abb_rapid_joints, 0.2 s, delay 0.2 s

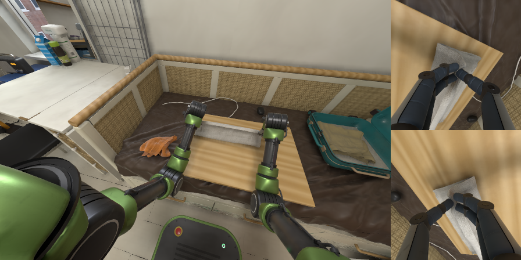R joints 0 28 101 -14 -76 -162, 702 -246 125, 25 -2 -97, -91 33 -24, 0, tips 0 -13 145, 12 4 146, -12 4 147. L joints -11 29 99 -20 -77 -155, 701 147 126, 25 0 -97, 93 29 24, 0, tips 0 9 144, 12 -3 146, -12 -3 146. Torso joints 237. Base. Head 14 48. Camera 110 19 719, 65 16 -74, 24 -97 0
T_ROB_R: MoveAbsJ [-0.2,27.9,100.6,-13.7,-76.1,-161.9], vmax, fine, tool0;
T_ROB_R: g_MoveTo 0.0;
T_ROB_R: Set_thumb [0.0,-12.6,144.8];
T_ROB_R: Set_index [11.5,3.7,146.2];
T_ROB_R: Set_middle [-11.5,4.0,146.7];
T_ROB_L: MoveAbsJ [-10.8,28.8,99.2,-20.1,-77.4,-155.4], vmax, fine, tool0;
T_ROB_L: g_MoveTo 0.0;
T_ROB_L: Set_thumb [0.0,8.9,144.0];
T_ROB_L: Set_index [11.5,-2.7,146.2];
T_ROB_L: Set_middle [-11.5,-3.0,146.0];
Set_torso [236.8];
Set_base [0.0,0.0,0.0];
Set_head [13.9,47.9];

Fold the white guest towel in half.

T_ROB_R: MoveAbsJ [-0.5,31.9,89.6,-15.1,-66.8,-159.6], vmax, fine, tool0;
T_ROB_R: Set_thumb [0.0,16.3,128.3];
T_ROB_R: Set_index [11.5,-18.5,134.1];
T_ROB_R: Set_middle [-11.5,-17.9,134.1];
T_ROB_L: MoveAbsJ [-9.9,32.7,88.3,-20.6,-68.1,-153.8], vmax, fine, tool0;
T_ROB_L: Set_thumb [0.0,-17.0,129.0];
T_ROB_L: Set_index [11.5,19.4,133.8];
T_ROB_L: Set_middle [-11.5,18.7,133.8];
Set_base [0.0,-0.1,0.0];
Set_head [13.8,47.9];
